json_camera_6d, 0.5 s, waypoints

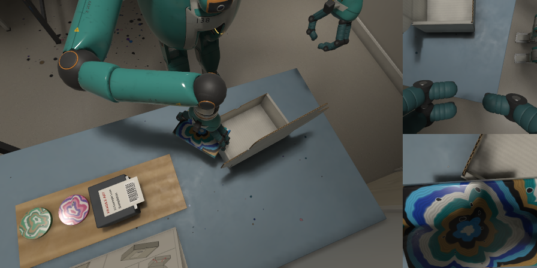R 2 -8 664, -6 34 94, 85 51 -13, 126, tips 0 -83 141, 12 81 142, -12 81 142. L 351 -274 657, -19 54 82, -46 -78 41, 24, tips 0 21 130, 12 -20 131, -12 -20 130. Base. Camera 742, 4 -34 -94
{"right": {"position": [0.002, -0.008, 0.664], "rotation": [0.519, -0.791, 0.322, 0.852, 0.506, -0.130], "gripper": 0.126, "thumb": [0.000, -0.083, 0.141], "index": [0.012, 0.081, 0.142], "middle": [-0.012, 0.081, 0.142]}, "left": {"position": [0.351, -0.274, 0.657], "rotation": [-0.866, 0.297, -0.402, -0.462, -0.784, 0.414], "gripper": 0.024, "thumb": [0.000, 0.021, 0.130], "index": [0.012, -0.020, 0.131], "middle": [-0.012, -0.020, 0.130]}, "base": [0.000, 0.000, 0.000]}

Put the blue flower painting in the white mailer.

{"right": {"position": [0.061, -0.022, 0.673], "rotation": [0.173, -0.922, 0.347, 0.983, 0.182, -0.006], "gripper": 0.126, "thumb": [0.000, -0.069, 0.146], "index": [0.012, 0.072, 0.146], "middle": [-0.012, 0.072, 0.146]}, "left": {"position": [0.351, -0.274, 0.657], "rotation": [-0.866, 0.297, -0.402, -0.462, -0.784, 0.415], "gripper": 0.024, "thumb": [0.000, 0.021, 0.130], "index": [0.012, -0.020, 0.130], "middle": [-0.012, -0.020, 0.131]}, "base": [0.000, 0.000, 0.000]}
